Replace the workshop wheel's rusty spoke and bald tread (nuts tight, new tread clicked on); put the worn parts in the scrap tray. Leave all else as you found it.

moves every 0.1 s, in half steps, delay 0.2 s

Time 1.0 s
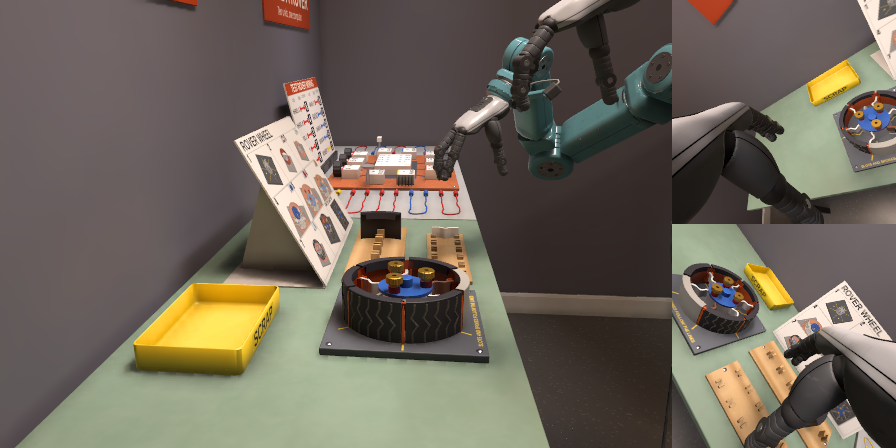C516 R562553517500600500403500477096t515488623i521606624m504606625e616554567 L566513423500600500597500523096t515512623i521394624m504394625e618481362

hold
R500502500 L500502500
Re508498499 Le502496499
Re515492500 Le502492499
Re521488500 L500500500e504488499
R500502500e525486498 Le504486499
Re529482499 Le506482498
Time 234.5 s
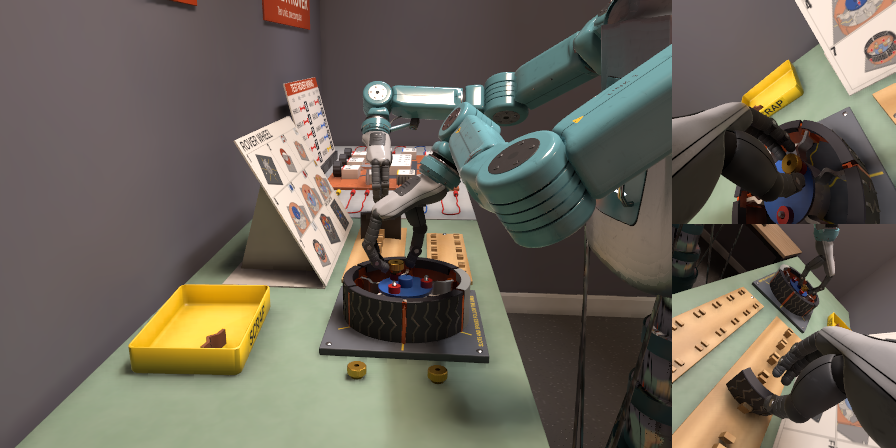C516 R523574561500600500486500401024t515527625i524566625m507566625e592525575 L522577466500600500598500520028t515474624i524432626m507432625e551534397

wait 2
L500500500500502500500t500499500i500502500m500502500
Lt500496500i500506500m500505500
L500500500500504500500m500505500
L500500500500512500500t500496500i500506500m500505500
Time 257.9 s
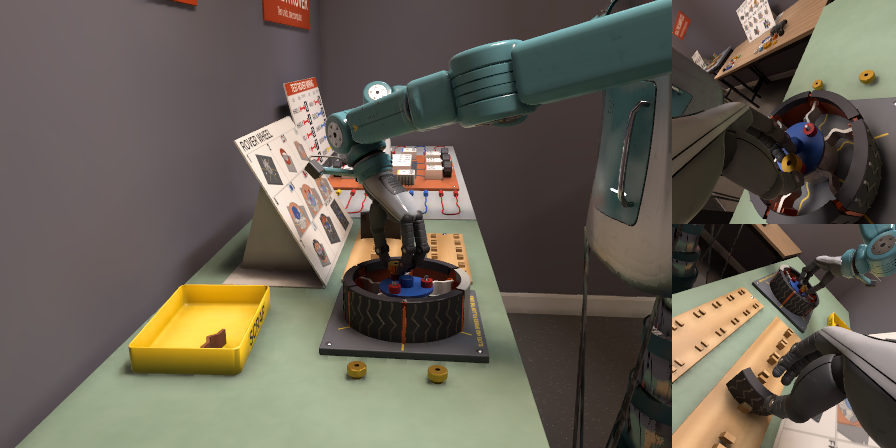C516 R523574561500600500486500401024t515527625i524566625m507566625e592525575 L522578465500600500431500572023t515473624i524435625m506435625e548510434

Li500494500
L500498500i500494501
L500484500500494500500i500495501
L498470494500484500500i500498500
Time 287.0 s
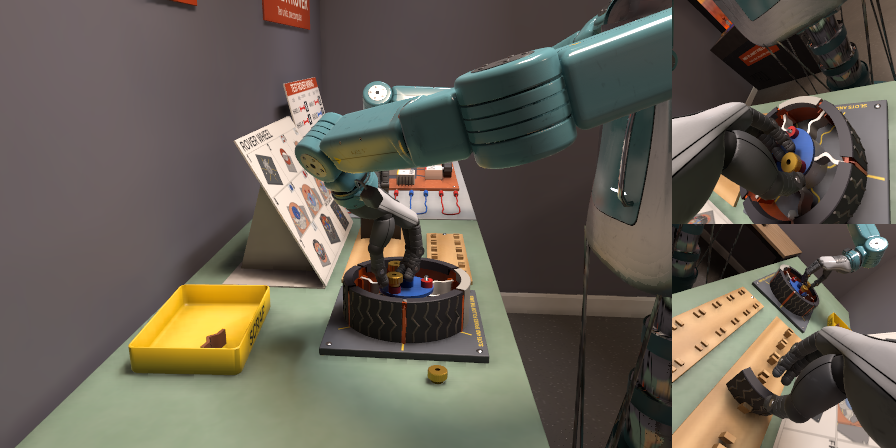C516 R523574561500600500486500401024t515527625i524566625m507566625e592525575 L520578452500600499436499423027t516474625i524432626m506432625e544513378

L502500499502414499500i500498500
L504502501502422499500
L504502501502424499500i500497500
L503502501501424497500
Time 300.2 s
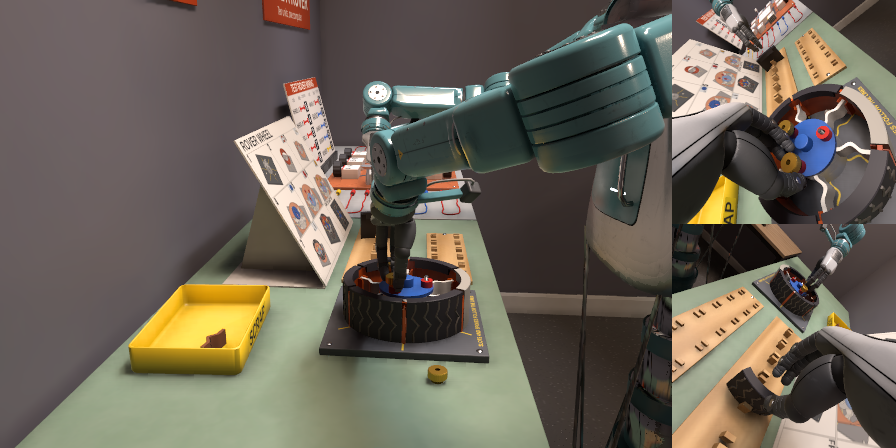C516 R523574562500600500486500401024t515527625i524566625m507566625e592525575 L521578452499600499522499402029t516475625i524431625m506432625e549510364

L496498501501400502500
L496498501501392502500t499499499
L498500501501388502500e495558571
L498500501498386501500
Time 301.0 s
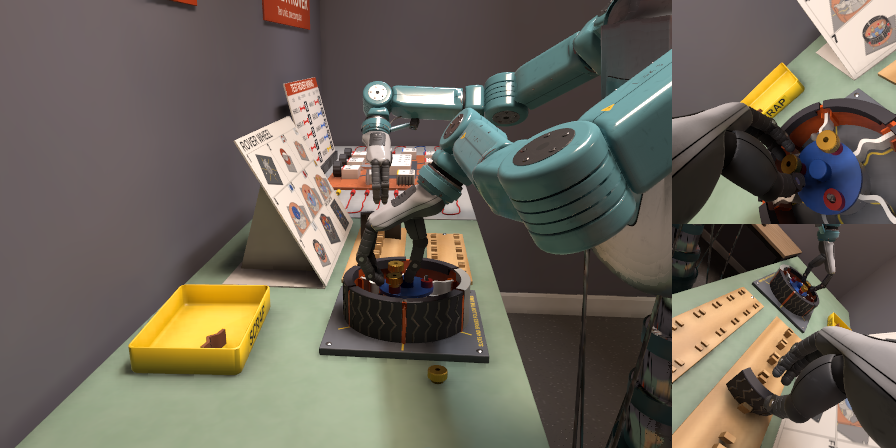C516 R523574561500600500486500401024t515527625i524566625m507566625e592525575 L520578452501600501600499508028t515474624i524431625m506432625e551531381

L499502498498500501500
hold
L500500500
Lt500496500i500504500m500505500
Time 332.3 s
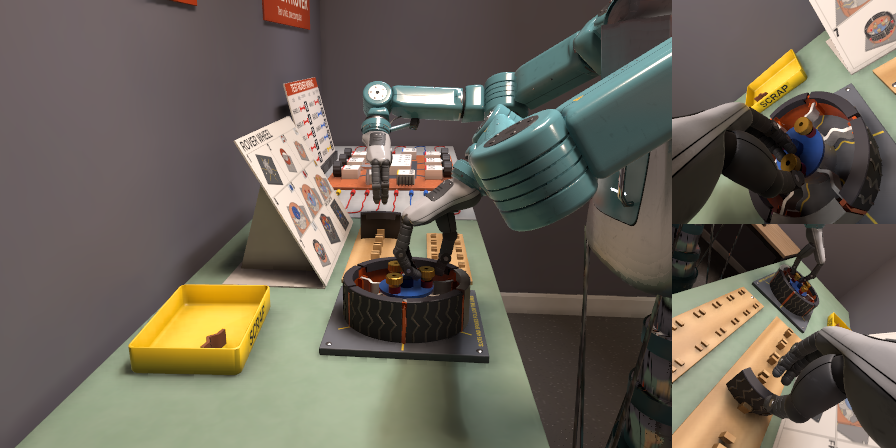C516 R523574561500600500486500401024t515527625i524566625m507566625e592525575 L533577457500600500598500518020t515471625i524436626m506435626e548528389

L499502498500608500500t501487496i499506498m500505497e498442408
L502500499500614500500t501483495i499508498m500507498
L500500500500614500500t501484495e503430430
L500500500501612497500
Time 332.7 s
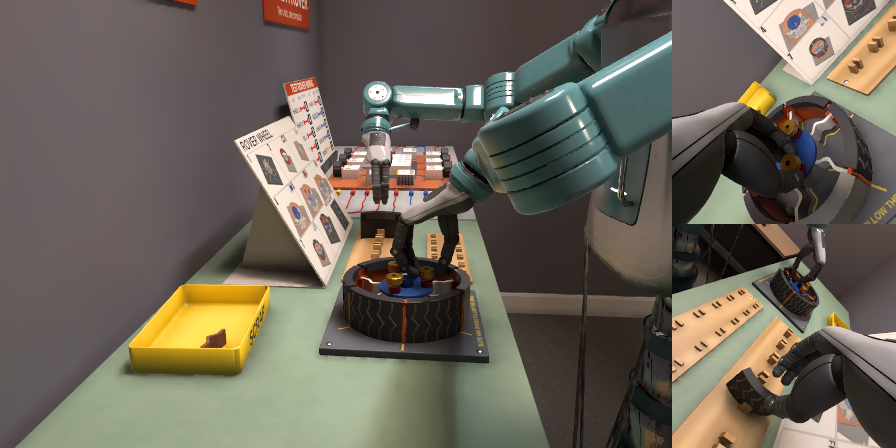C516 R523574561500600500487500401024t515527625i524566625m507566625e592525575 L533578457500600499594500465018t516470624i524438625m507437625e546519377

L499498498501594497500
L500500500502574499500m499507497e483430505
L500500500502566499500
L500498500501560497500e477428539
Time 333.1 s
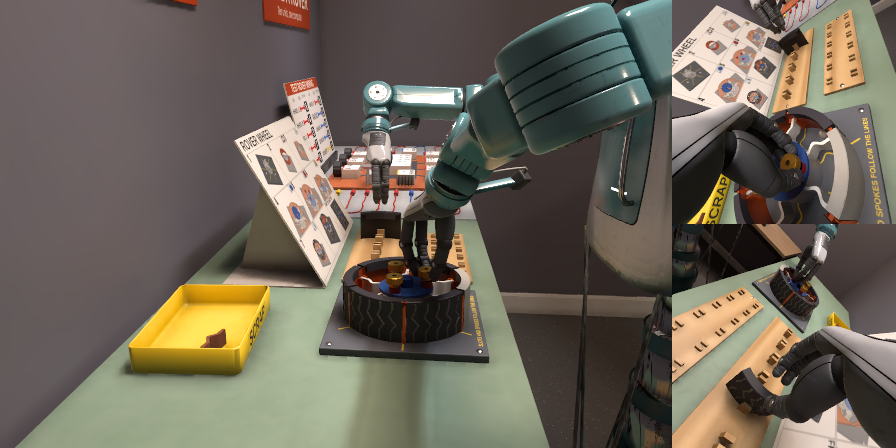C516 R523574561500600500486500401024t515527625i524566625m507566625e592525575 L533578457500600499543499410017t516469624i524438626m507437625e546505367

L496500501500554500500e486468530
L496500501500550500500e498518507
L498498501500550500500e505552496
L498498501500554500500e507566502
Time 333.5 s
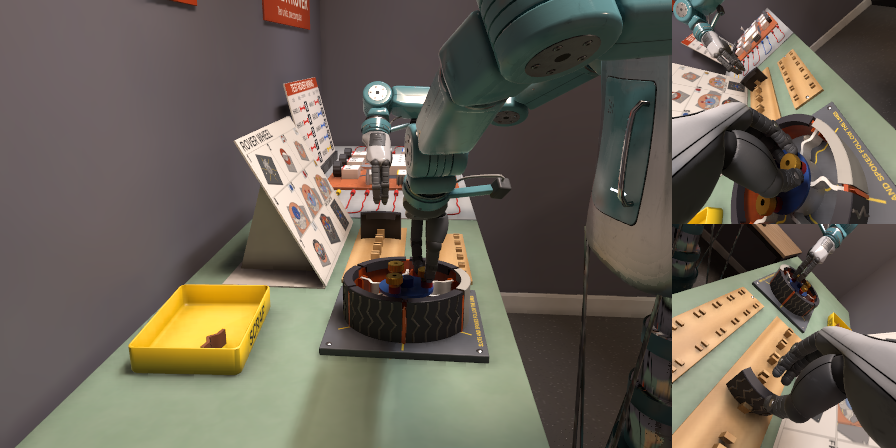C516 R523574562500600500486500401024t515527625i524566625m507566625e592525575 L533578457499600500501500400017t516469624i524438626m506438625e542492373

L498500501500574500500
L498500501500598500500t499485496i498508497m500505498
L499500503500612500500
L499500503500616500500
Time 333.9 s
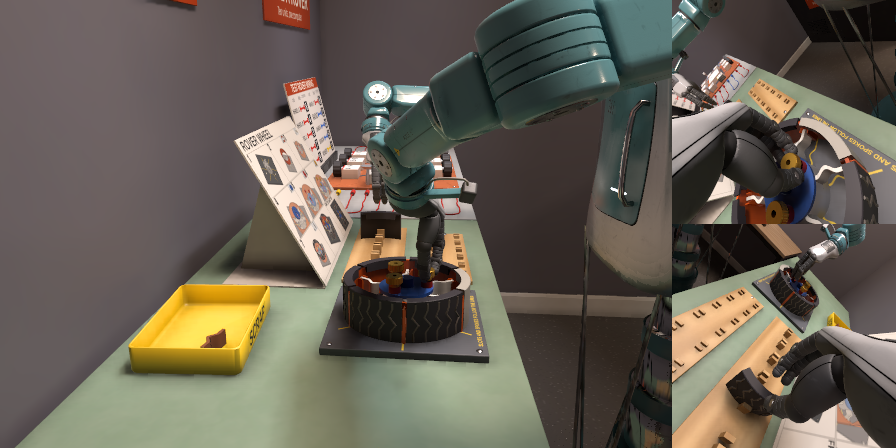C516 R523574561500600500486500401024t515527625i524566625m507566625e592525575 L533578457499600500459499409016t517469624i525438626m506438625e543503374

L501498502500614500500e485508610
L501498502498614501500
L501500502498614501500e499492608
L501500502498614501500t498486495i498509497e503482602
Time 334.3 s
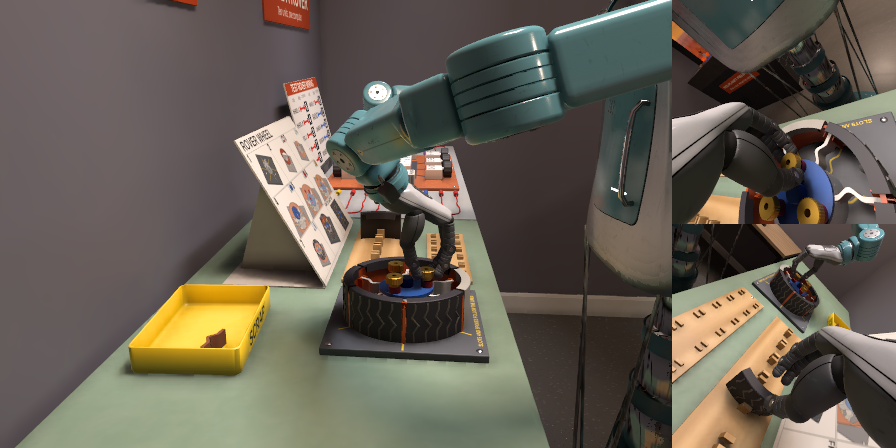C516 R523574561500600500487500401024t515527625i524566625m507566625e592525575 L533578457499600502403500476017t517469624i524438625m506437625e539508398

L501500502498616501500
L501500504498610501500e509482568
L503500501498574501500
L503498501
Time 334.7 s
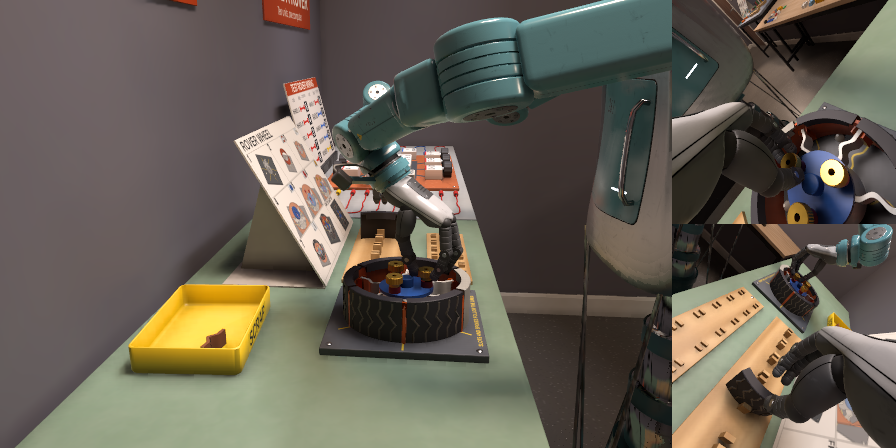C516 R523574561500600500487500401024t515527625i524566625m507566625e592525575 L533578457500600502411499546017t517469624i524437625m506437625e540505412

L503498501498506501500
L503498501498502501500
hold
Lt499493498i499505499m500503499
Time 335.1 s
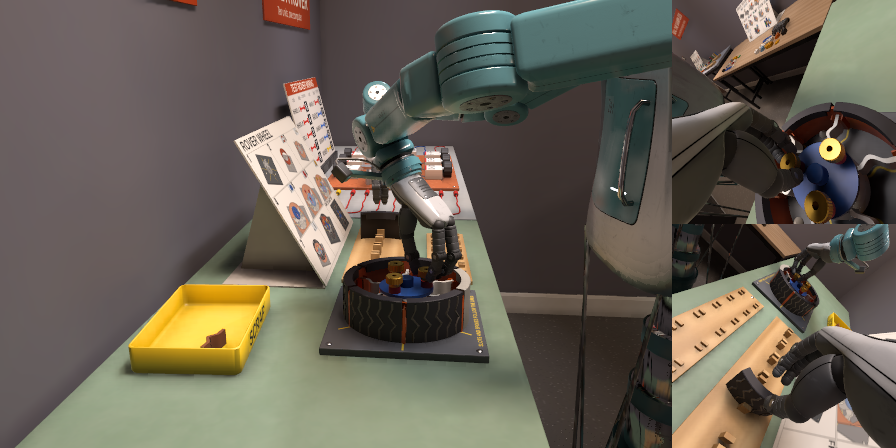C516 R523574561500600500487500401024t515527625i524566625m507566625e592525575 L533578457500600501431499572017t516469624i524437625m506437625e540503417

L503498501500498500500t500499500i500501500m500501500
L503498501500496500500t500501500i500499500m500499500
L503500501500494500500t500501500i500499500m500498500
L501500502498474501500t500502500i500498500m500498500
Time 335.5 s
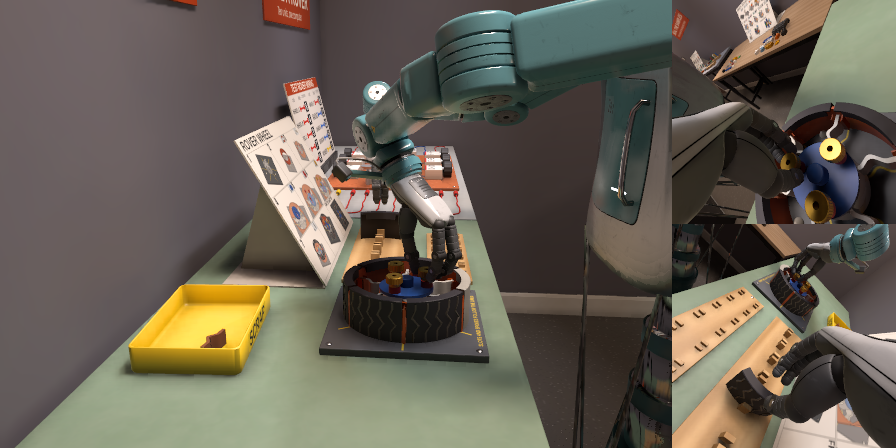C516 R523574561500600500486500401024t515527625i524566625m507566625e592525575 L533578457500600501431500572019t516470624i524437626m506436625e540503417

L500500500498434501500t500502500i500498500m500497500
L499500498500402500500t500502500i500497500e491512444
L499500496500388500500
L499500498500386500500i500499500e493508408
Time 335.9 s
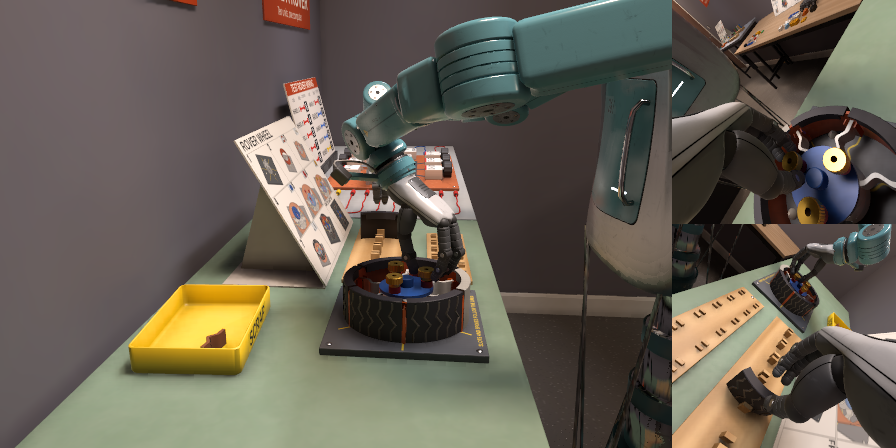C516 R523574562500600500486500401024t515527625i524566625m507566625e592525575 L533578458500600500411500546023t516472624i524434626m506433625e540505415

L501500497502386499500
L501500497502388499500e505500391
L499500498502388499500t500501500
L500500500500388500500e516484400
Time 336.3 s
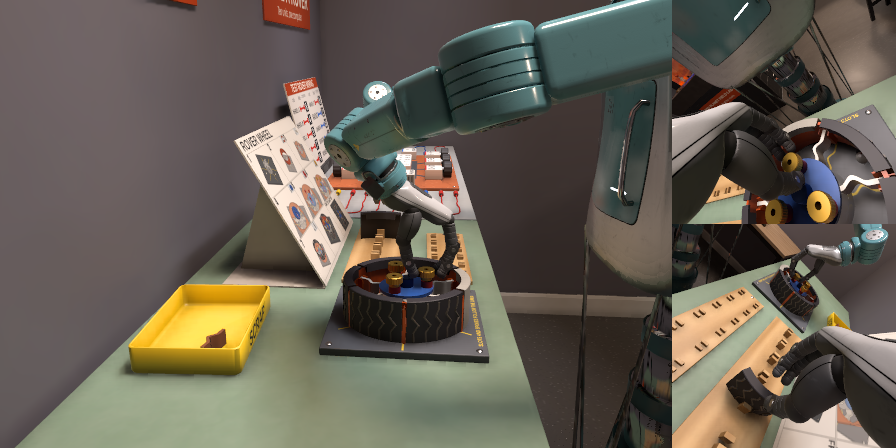C516 R523574562500600500486500401024t515527625i524566625m507566625e592525575 L533578457499600500406499466026t516473624i524432626m506432625e539507396

L502500499500388500500m500499500
L502500499502400499500t499501500e511454438
L502498499504426501500
L502498499503446501500
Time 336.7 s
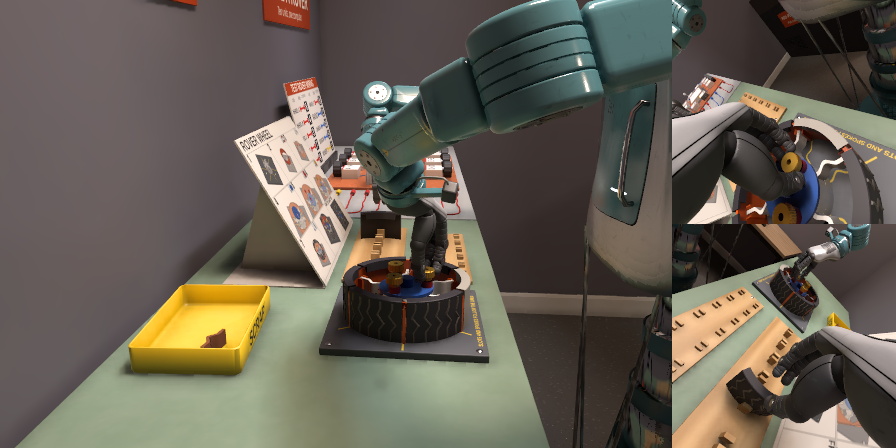C516 R523574561500600500486500401024t515527625i524566625m507566625e592525575 L533578457499600498459498409027t516474624i524432626m506432625e542504377

L502500499500454500500e495448504
L502500499500456500500
L504500501501456497500
L504502501501448497500
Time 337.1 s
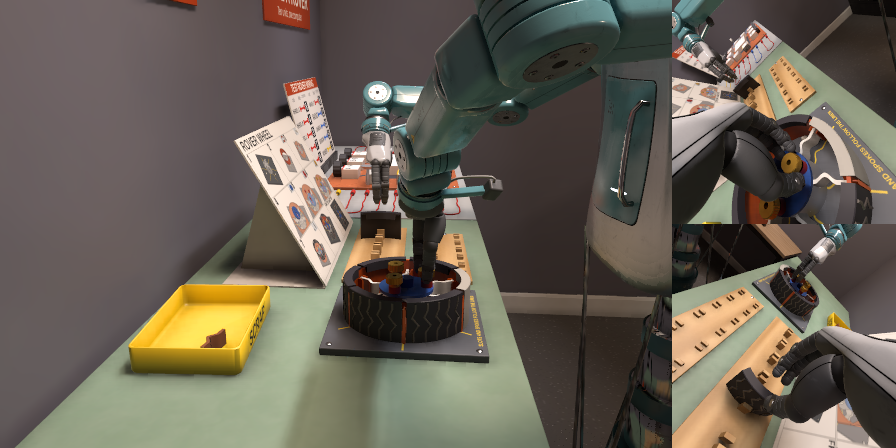C516 R523574561500600500486500401024t515527625i524566625m507566625e592525575 L533578457499600499503499400027t515474624i524432626m506432625e541491373

L500500500500438500500
L496498499501434502500
L496500499501420502500e515568495
L498500501501402502500
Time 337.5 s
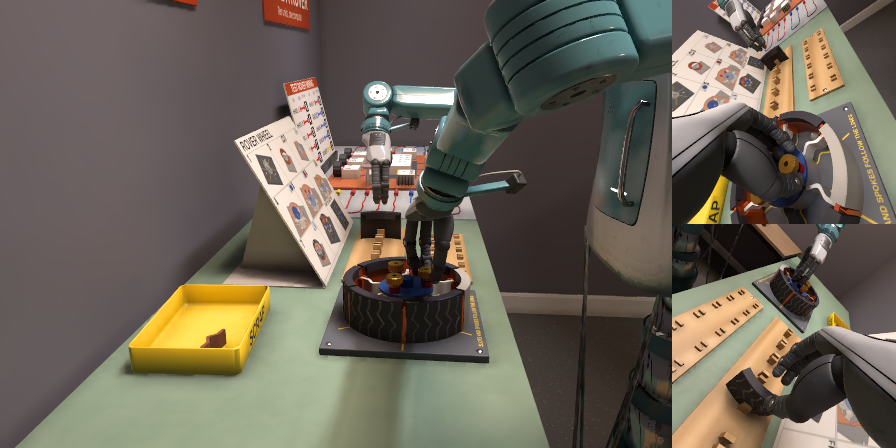C516 R523574561500600500487500401024t515527625i524566625m507566625e592525575 L533578457500600499543499410027t515474624i524432626m506432625e545502368

L498500501501388502500
L493500498501384502500e496566573
L498500501500386500500
L501500502498388501500
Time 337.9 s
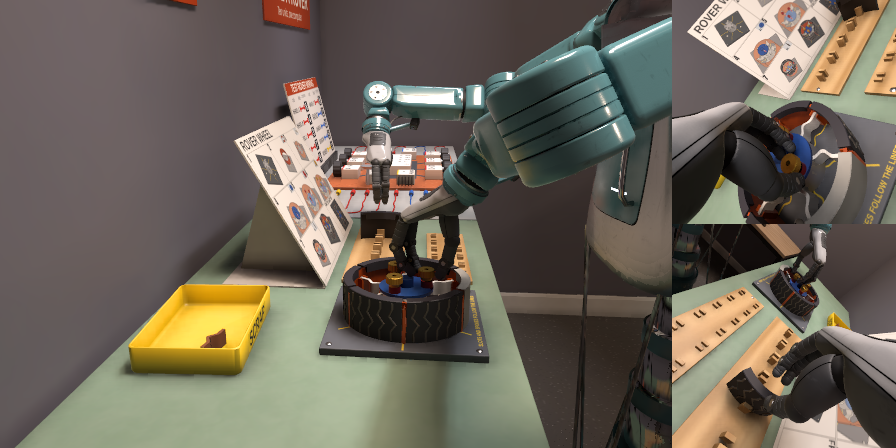C516 R523574561500600500486500401024t515527625i524566625m507566625e592525575 L533578457500600500589500455027t515474624i524432626m506432625e546514372

L503502501498420501500e505540576
L504502501498464501500
Li500499499
hold
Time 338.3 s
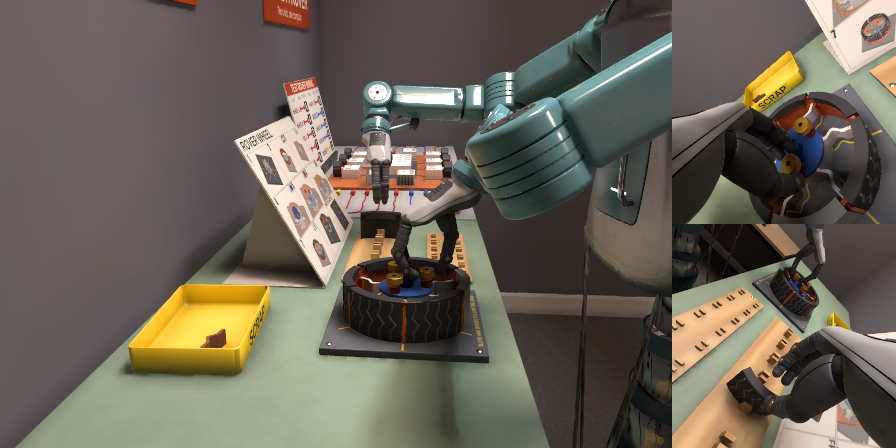C516 R523574562500600500486500401024t515527625i524566625m507566625e592525575 L533577458500600500598500519027t515474624i524432626m506431625e546525389

hold
L498500501500502500500t500497500i500504500m501504500
L498500501500504500500t500496500i500509500m501505500
L500500500500506500500i500506500m500505500
L500500500500512500500t500496500i499504500m500505500
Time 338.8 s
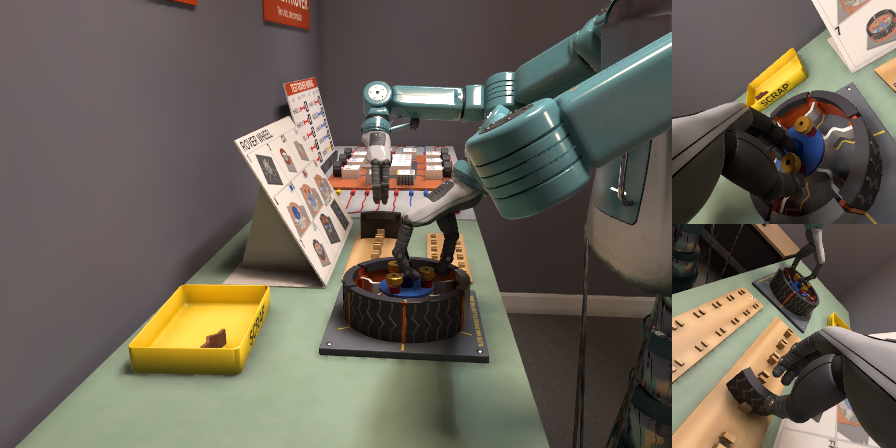C516 R523574561500600500486500401024t515527625i524566625m507566625e592525575 L533578457500600500598500519024t515473624i524434625m506433625e546525390

L500500500500548500500t500498499i499500499m500502499
L500500500499588498500t501492498i499503499m500503498e493452425
L501500497499610498500t501486496i499506498m499506497
L499500498500614500500t500485496e504436413
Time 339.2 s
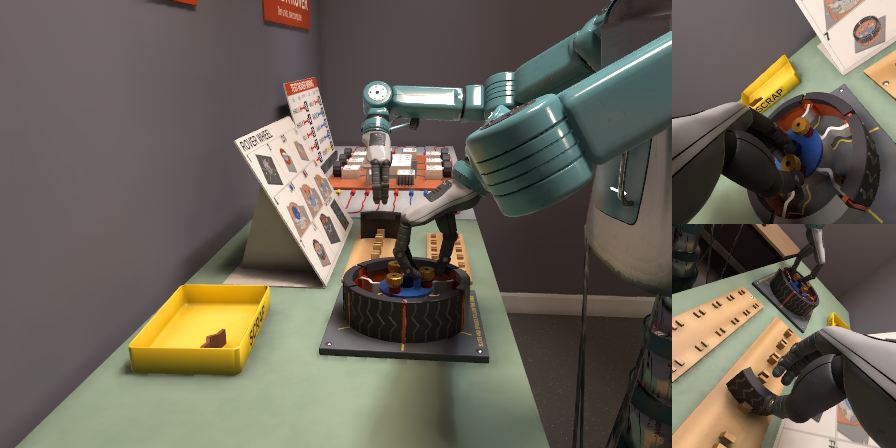C516 R523574562500600500486500401024t515527625i524566625m507566625e592525575 L533578458500600500600500495020t516472624i524438625m507436625e545520382

L499500498500614500500i499507498m500507498
L499500498500610500500t499486496e497422457
L497500499502592499500
L497500499501570497500
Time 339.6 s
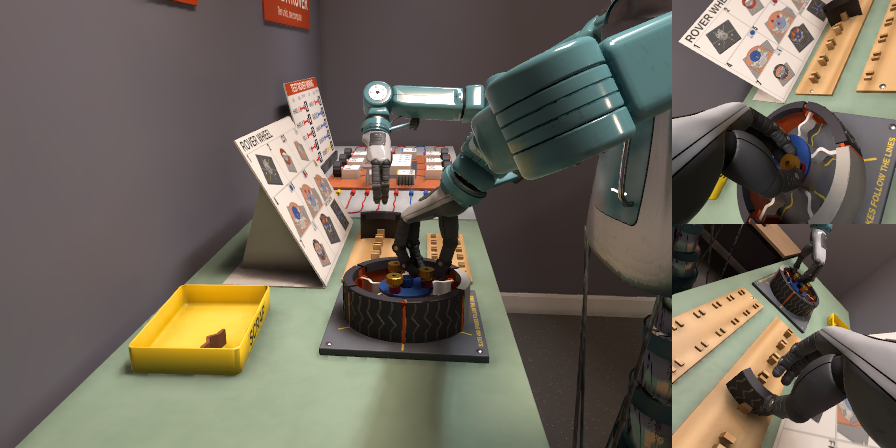C516 R523574561500600500486500401024t515527625i524566625m507566625e592525575 L533578457500600498572499431017t517470624i524438625m506437625e546510370

L500500500501560497500
L500500500501556497500
L496500499500550500500e484442541
L494500500501542502500
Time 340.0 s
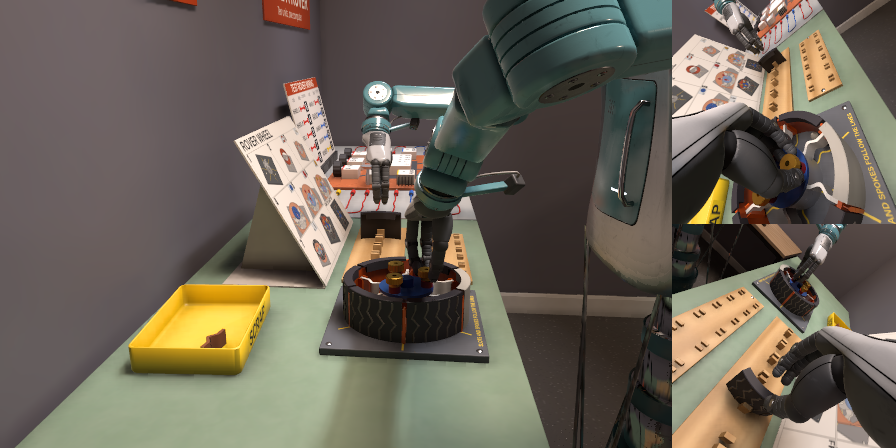C516 R523574561500600500486500401024t515527625i524566625m507566625e592525575 L534578457500600499518499402017t516470624i524439625m507437625e542491373

L496498501501542502500e503536491
L496500501500542500500t498486495i499505498e507562483
L498500501499544498500e508564491
L498500501500560500500e506570511
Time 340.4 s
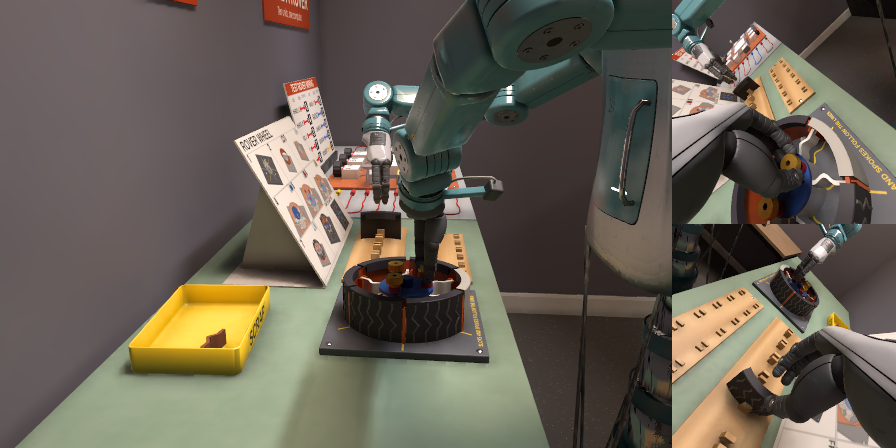C516 R523574561500600500487500401024t515527625i524566625m507566625e592525575 L533578457499600500490500400017t517470624i524439625m507437625e541491374

L498500501500588500500
L498500501500608500500
L499500503500614500500t497487496
L499498503500614500500
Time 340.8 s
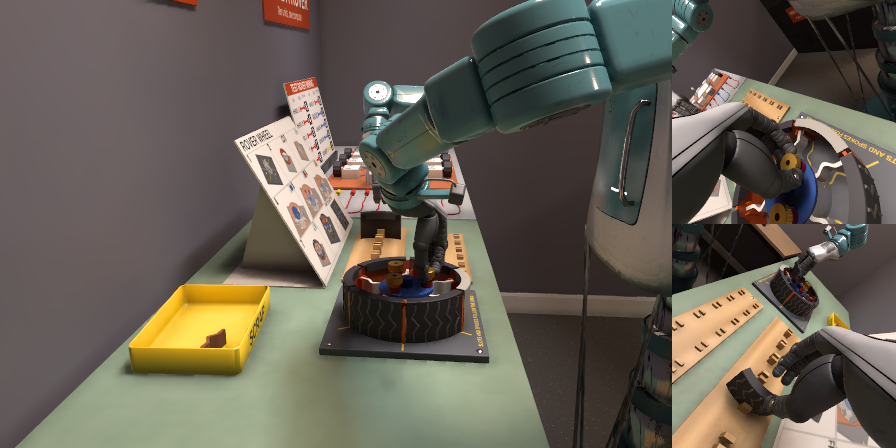C516 R523574561500600500486500401024t515527625i524566625m507566625e592525575 L533578457499600500447500415017t516470624i524438625m507437625e542505376

L499498503498614501500e490498612
L499500503498614501500
L501500502498614501500
L501500502498614501500e507488588
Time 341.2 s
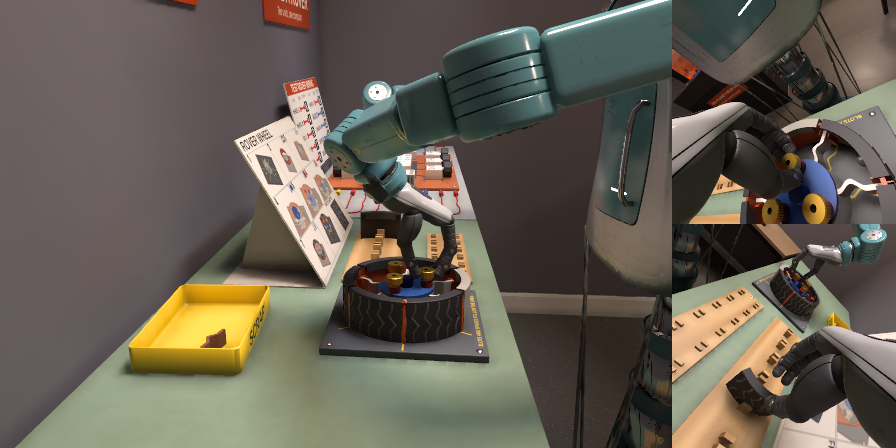C516 R523574561500600500487500401024t515527625i524566625m507566625e592525575 L533578457500600501402500480017t515469623i524438625m507437625e539508397

L501500502498614501500
L501500502496586501500
L501498502496542501500
L501498502498512501500
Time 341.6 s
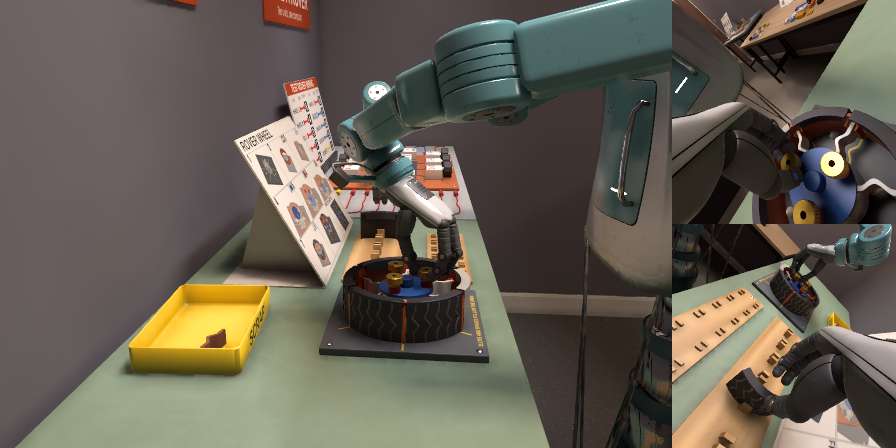C516 R523574561500600500487500401024t515527625i524566625m507566625e592525575 L533578457501600501424500565017t515469623i524437625m507437625e540505416

hold
hold
L501500502501498502500t499491498i499505499m500505498
L501500502501496502500t500498500i500501500m500502500
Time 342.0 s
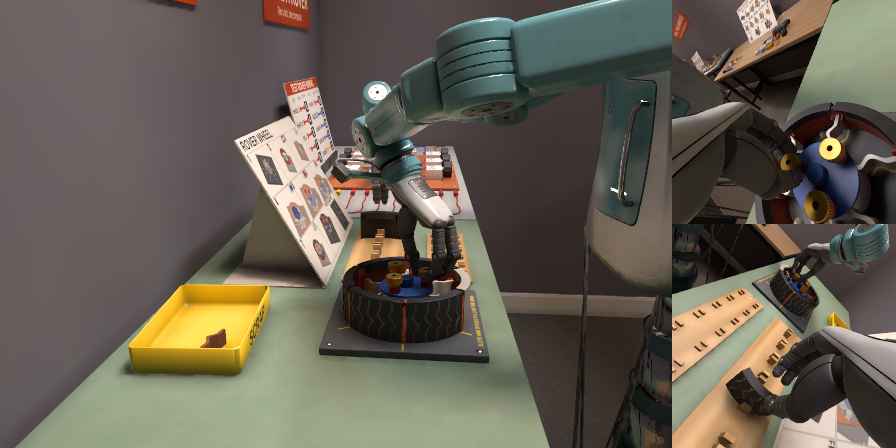C516 R523574561500600500487500401024t515527625i524566625m507566625e592525575 L533578457501600500431500572017t515469623i524437625m507437625e541505417

Lt500501500i500499500m500499500
L501500502500488500500t500501500i500499500m500499500
L500500500500450500500t500502500i500498500m500498500e496504480
L499500498500410500500t500502500i500498500m500498500
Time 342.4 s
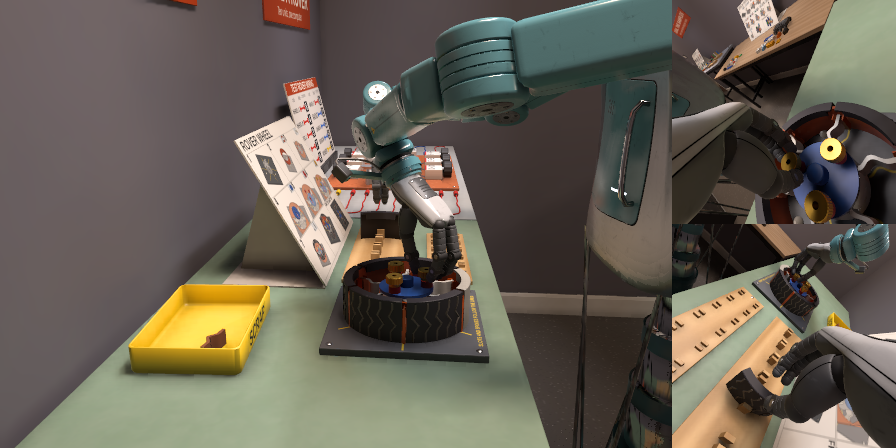C516 R523574561500600500486500401024t515527625i524566625m507566625e592525575 L533578458500600501429500571020t515470624i525436625m507435626e541505417

L499500498498392501500
L501500497500388500500e491510415
L501502497500386500500
L499502498500386500500e504504394
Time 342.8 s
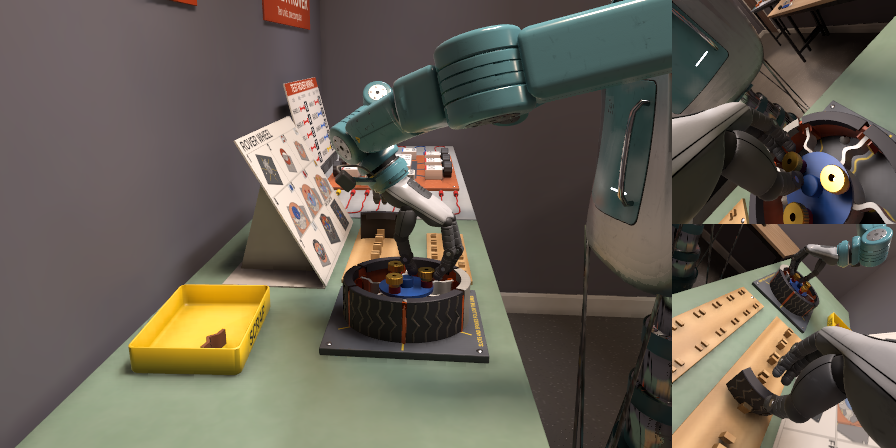C516 R523574561500600500486500401024t515527625i524566625m507566625e592525575 L533578458499600500401499515024t515472624i525434625m507433626e539507409

L499500498502386499500
L501500497502388499500e516492394
L501500497502390499500t500501500m500498500
L501500497502394499500i499499500e514462426
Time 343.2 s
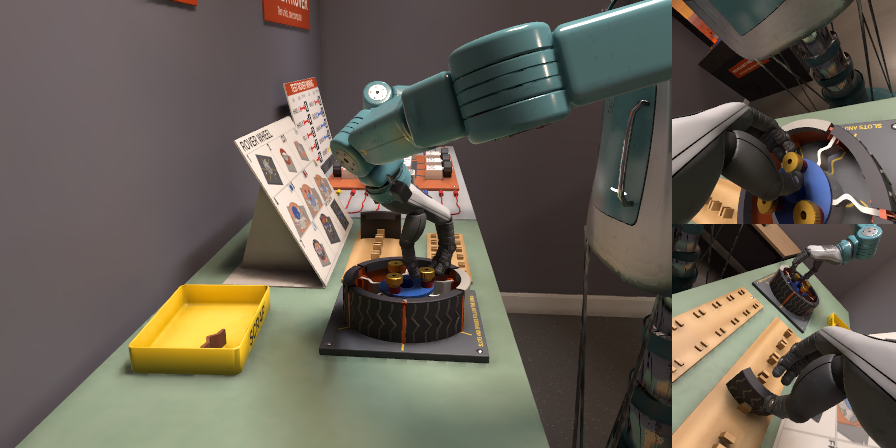C516 R523574561500600500486500401024t515527625i524566625m507566625e592525575 L533578457499600500422499437024t515472624i525433625m507433626e540508387

L502500499502412499500t500502500
L502498499502434499500m500500499
L503500501502446499500i500499500e499460492
L502500499500448500500t500501501
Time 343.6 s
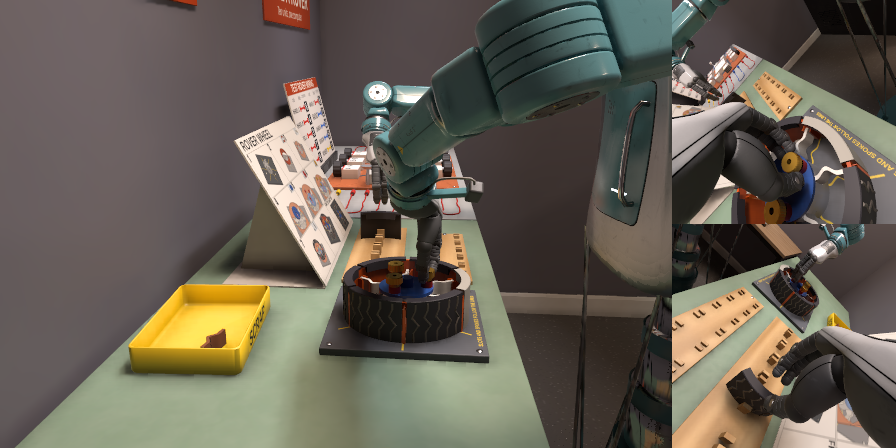C516 R523574561500600500486500401024t515527625i524566625m507566625e592525575 L533578457499600499485499401027t515474624i524433625m507431626e543499371

L504500501500448500500
L504500501502440499500
L500500500502434499500
L496500499501428502500
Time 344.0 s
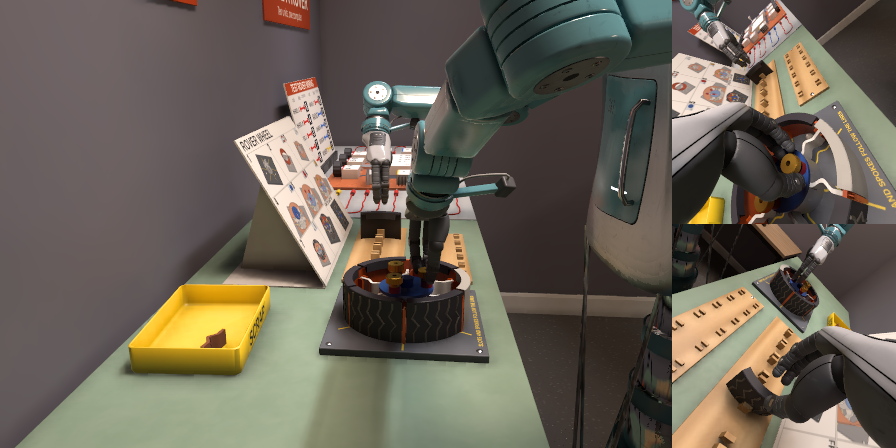C516 R523574562500600500486500401024t515527625i524566625m507566625e592525575 L533578457500600499518499402028t515475624i524432625m507432625e543496370

L498500501499412503500e511568509
L498500501501396502500
L496498501501386502500e498568559
L493500498501384502500m499500500
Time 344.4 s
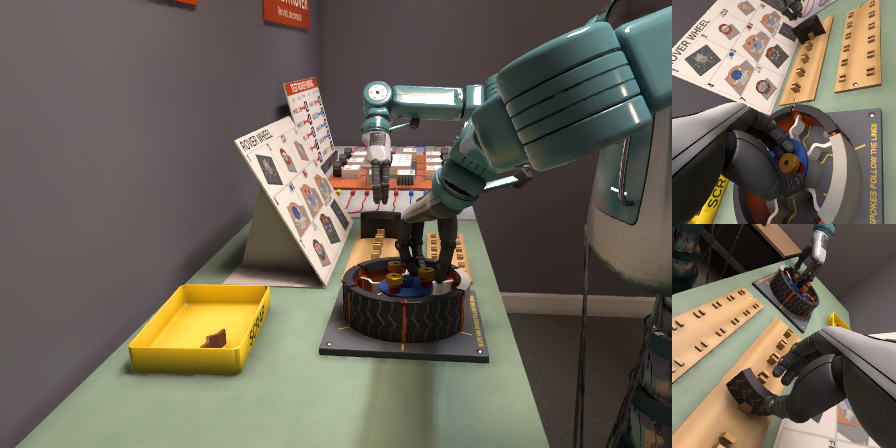C516 R523574561500600500486500401024t515527625i524566625m507566625e592525575 L534578457500600499569499428028t515475625i524432625m507431625e547509368

L500500500500386500500e500560597
L503500501498398501500
L503502501498438501500
L503502501498476501500
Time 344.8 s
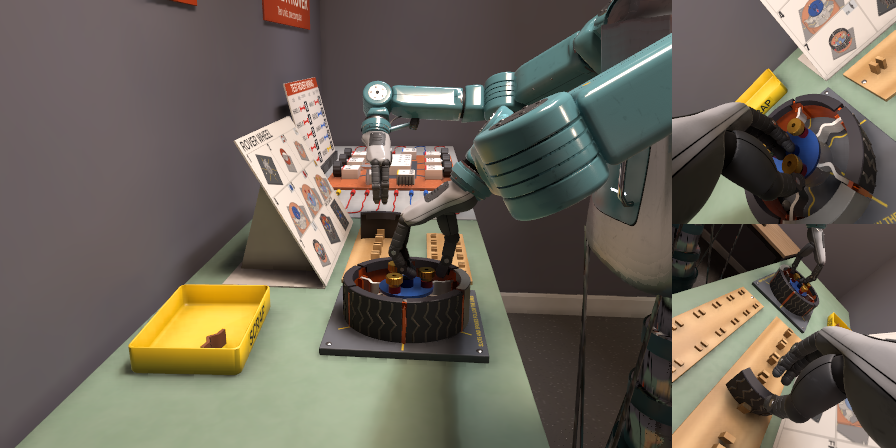C516 R523574561500600500486500401024t515527625i524566625m507566625e592525575 L533577457501600500600499502028t515475625i524432625m507432625e547523382

hold
L500502500
Lt501498499
L500502500500502500500t501494499i500504500m500504500
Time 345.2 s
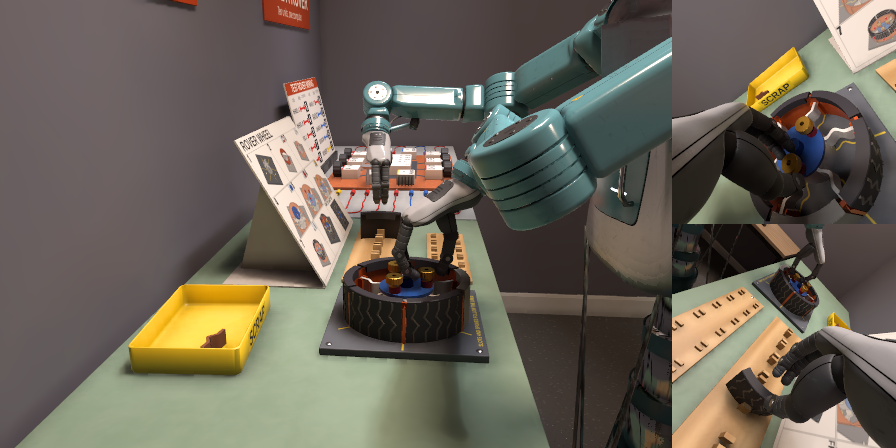C516 R523574561500600500487500401024t515527625i524566625m507566625e592525575 L533578457500600500598500520028t515475625i524432625m507432625e548528390

L500502500500504500500t500495500
L500502500499506498500i500504500m500504500
L500502500499506498500t500502500i500505500m500504500
L498500501500532500500t500503500i500504500m500499500e493478473
L500500500500574500500t500498500i499500500m499500500
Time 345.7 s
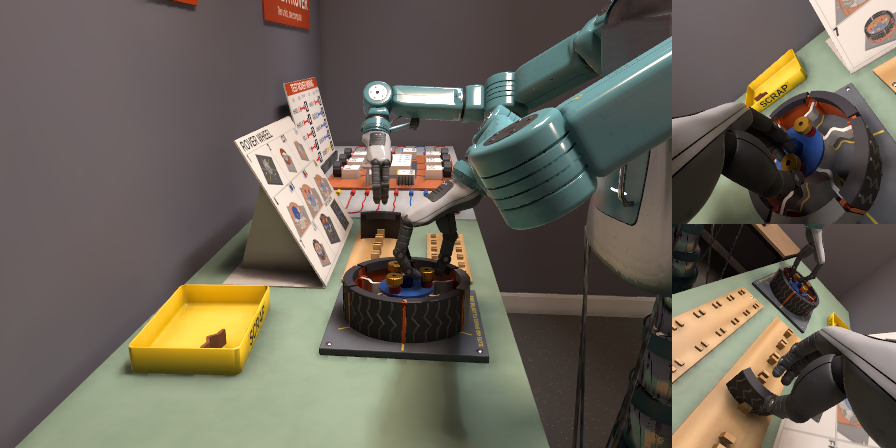C516 R523574561500600500486500401024t515527625i524566625m507566625e592525575 L533578457500600500598500518021t515471624i524435625m507435625e547527390

L502500499500604500500t501492498i499501499m500502499
L501500497500612500500t501487497i499503498m500505498e500438410
L499500498502614499500t501486496i499507498m500506498
L500500500501614497500
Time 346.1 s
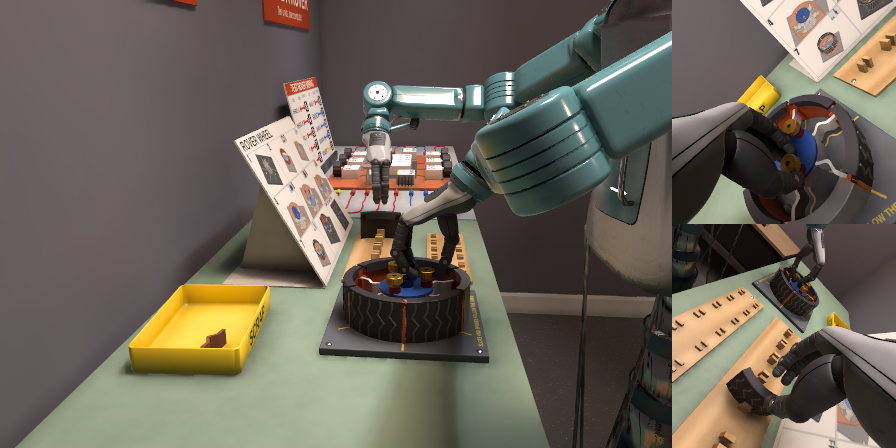C516 R523574561500600500486500401024t515527625i524566625m507566625e592525575 L533578457500600499596500473020t515471624i523437625m506436625e547521379

L500498500501602497500t499488497e491422473
L500498500502580499500
L500498500502566499500
L500500500501562497500
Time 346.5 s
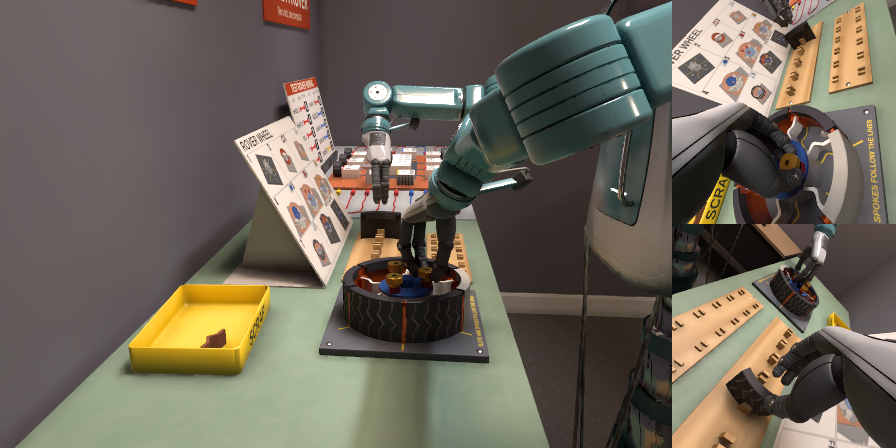C516 R523574561500600500486500401024t515527625i524566625m507566625e592525575 L533578457500600499542499409017t516469624i523437625m506437625e545502367

L496498501500556500500
L496498501501550502500e490486522
L496498501500548500500e502538499
L498498501499548498500e508560491
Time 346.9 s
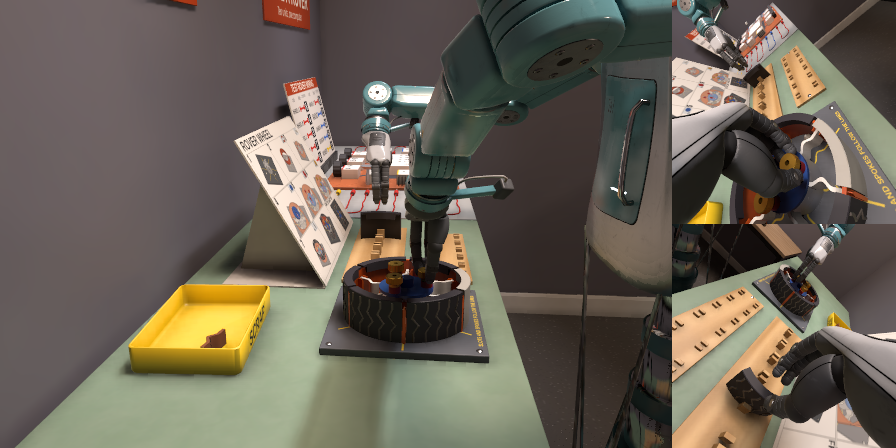C516 R523574561500600500486500401024t515527625i524566625m507566625e592525575 L533578457500600500505500400017t515470624i523438625m506437625e542492373

L498500501500556500500e508566504
L498500501500580500500
L498500501500602500500
L499500503500614500500
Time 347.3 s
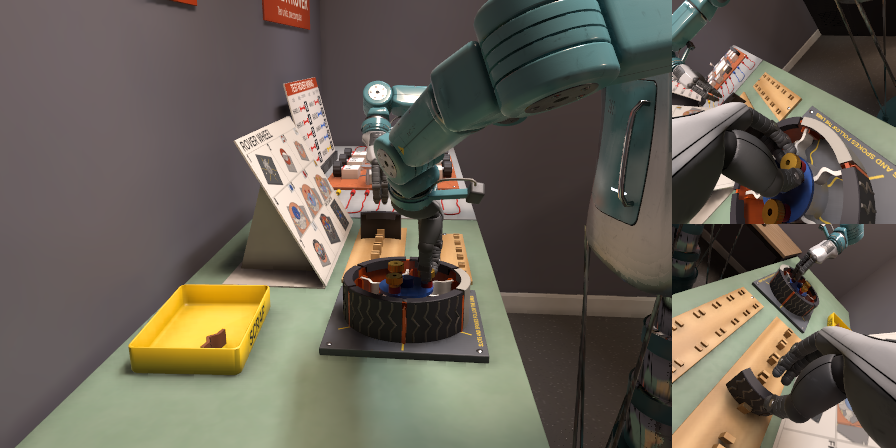C516 R523574561500600500486500401024t515527625i524566625m507566625e592525575 L533578457499600500469499405017t516470624i523438625m506437625e543501373

L499498503500616500500
L499498503499614498500t497488496e487502611
L499500503497614499500
L501498502498614501500
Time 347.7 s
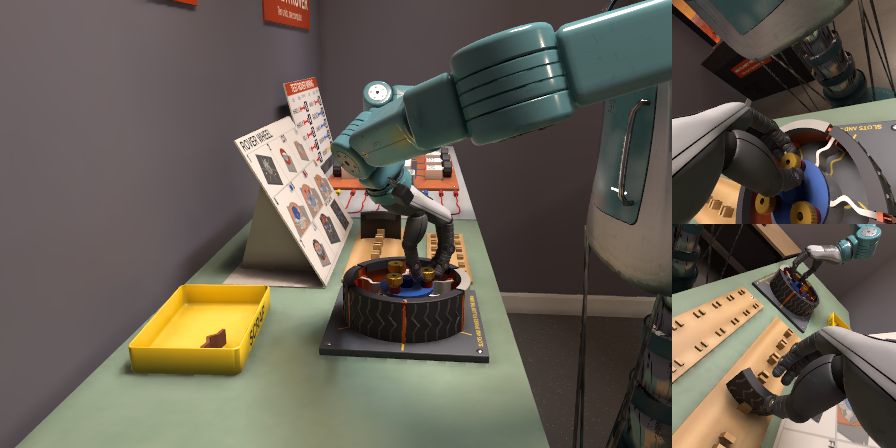C516 R523574561500600500487500401024t515527625i524566625m507566625e592525575 L533578457499600501411500454017t517469624i523437625m506437625e540508389

L501500504498614501500e508488592
L501500504498616501500
L503500501498602501500t493491498m500506498
L503502501498562501500
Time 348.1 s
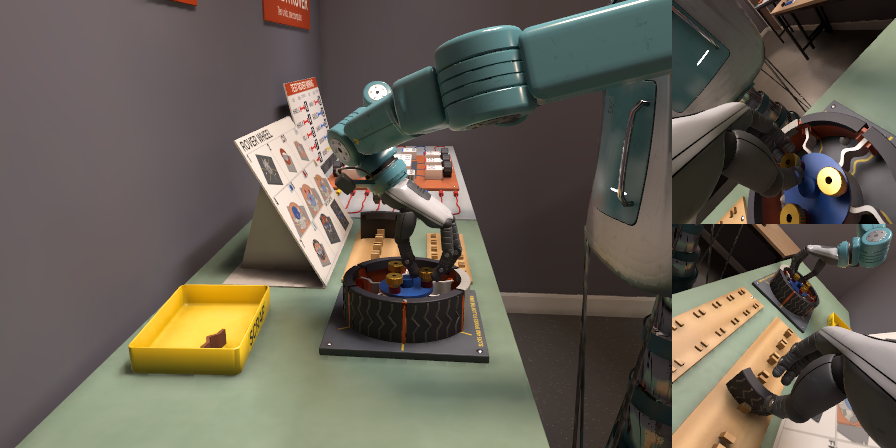C516 R523574561500600500487500401024t515527625i524566625m507566625e592525575 L532578457500600501409500542016t520467623i523436626m506436625e540506414

L503500501
hold
L503500501
Lt498491497i500506498m500506497
